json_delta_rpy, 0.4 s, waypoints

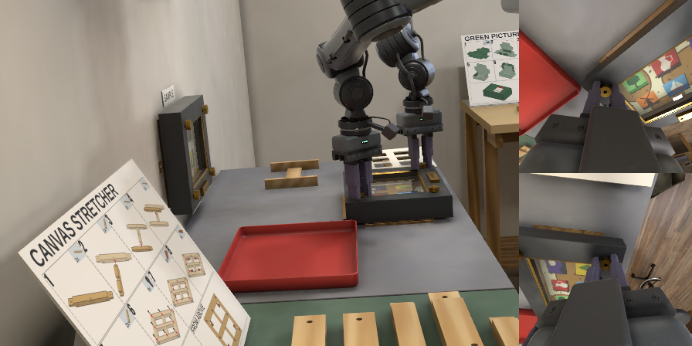R 251 -245 947, 0 0 -100, -95 -30 0, 20. L 403 -22 947, 0 0 -100, -77 -64 0, 21. Base. Camera 433 1526 1349, 11 -97 -22, -99 -9 -10

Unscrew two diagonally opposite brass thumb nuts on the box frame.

{"right": {"position": {"x": 0.6, "y": -0.2, "z": 0.7}, "rotation": {"roll": 0.0, "pitch": 0.0, "yaw": 23.4}, "grip": 0.38}, "left": {"position": {"x": 0.4, "y": -0.4, "z": 0.5}, "rotation": {"roll": 0.0, "pitch": 0.0, "yaw": 23.6}, "grip": 0.38}, "base": {"forward": 0.0, "left": -0.2, "turn_left": 0.0}}
